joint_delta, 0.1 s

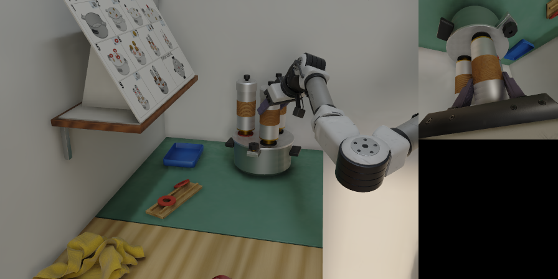R joints -58 76 78 130 115 68 150, 728 -134 221, 54 -47 -70, 65 76 0, 59. Torso joints 667. Base. Camera 466 1092 633, 33 -86 -38, -94 -35 -1

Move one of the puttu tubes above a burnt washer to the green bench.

R500500500500500500500490 B500500500
